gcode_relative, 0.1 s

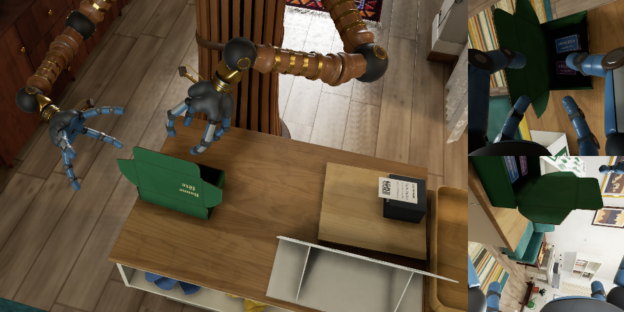R 749 -262 1025, 37 90 -24, 72 -11 69, 195, tips 0 -137 159, 138 0 162, 0 137 162, -138 0 161. L 720 12 1134, 25 -42 -87, -91 -42 -5, 87, tips 0 53 179, 53 0 179, 0 -53 179, -54 0 179. Base. Camera 1537 283 2119, -61 -11 -78, -19 98 1

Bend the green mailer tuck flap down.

T2 G91 G1 X9.0 Y-0.9 Z4.0 A-2.1 B0.2 C3.9 S87.0
